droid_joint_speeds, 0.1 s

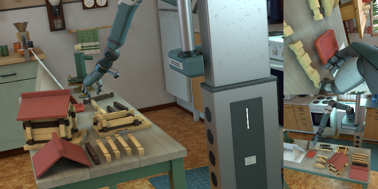R joints -54 52 100 -15 -49, 438 515 67, 52 -7 -85, -3 99 -10, 26, tips 15 26 124, 24 67 125, 6 67 125. Torso joints 657. Base. Camera -1609 733 550, 95 -21 -24, -24 -96 -11

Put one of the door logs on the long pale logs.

[0.02, 0.01, -0.02, 0.01, -0.01, 0.73, 0.000, 0.000, 0.000, 0.000, 0.000, 0.000, 0.000, 0.000, 0.000, 0.000, 0.000, 0.000, 0.00]
